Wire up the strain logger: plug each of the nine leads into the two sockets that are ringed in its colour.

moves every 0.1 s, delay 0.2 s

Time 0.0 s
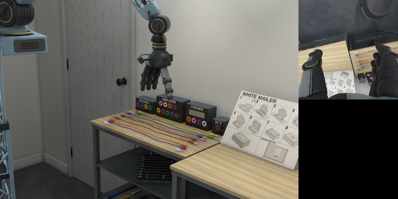C515 R511597662500600500452500588152t500408676i530590678m500590678r470590678e434443682

hold
B500500498
B500500492
B500500482
B500500473
R499500498 B500500465
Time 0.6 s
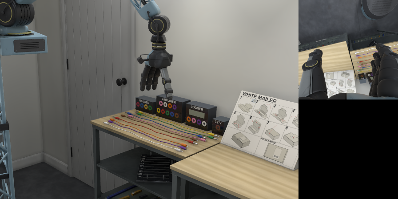C515 R510597658500600500454500589152t500408676i530590678m500590678r470590678e433443680

B500500457
B500500450
R500500499 B500500443
B500500437
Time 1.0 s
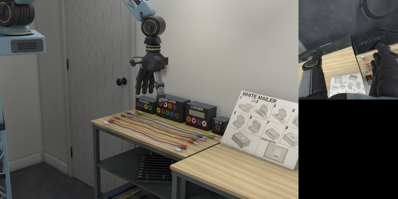C515 R501597636500600500465500594152t500408676i530590678m500590678r470590678e428443667

R499500499 B500500432
B500500428
B500500424
B500500422
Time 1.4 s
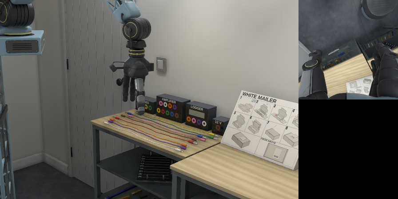C515 R483597604500600500484500599152t500408676i530590678m500590678r470590678e417443648

B500500421
B500500421
B500500421
B500500423
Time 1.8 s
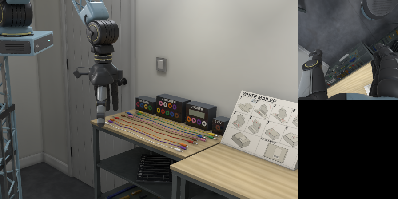C515 R453597571500600500507500600152t500408676i530590678m500590678r470590678e400443630

B500500426
B500500430
B500500434
B500500439
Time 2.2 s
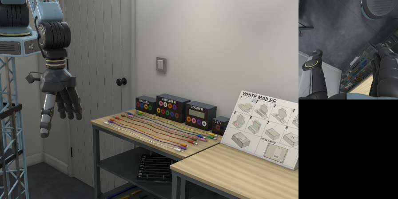C515 R419597547500600500529500596152t500408676i530590678m500590678r470590678e379443616

B500500446
B500500453
R501499501 B500500461
B500500469
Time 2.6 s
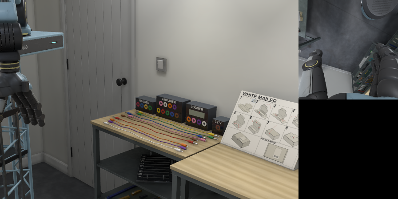C515 R390597535500600500544500590152t500408676i530590678m500590678r470590678e363443609

B500500477
R502500500 B500500486
R502500501
R502500501 B504500507
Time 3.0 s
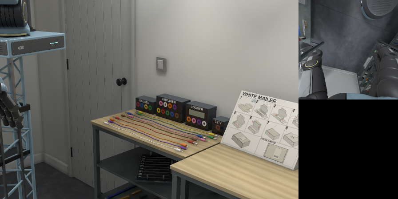C515 R377597531500600500551500586152t500408676i530590678m500590678r470590678e355443607

B511500521
R503500500 B519501535
B525501547
B530502556
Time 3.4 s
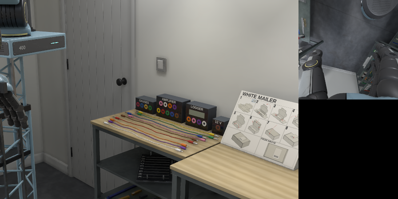C515 R391597532501600500546500589152t500408676i530590678m500590678r470590678e364443607

R501500501 B534502564
B537502568
B538502570
B538503571
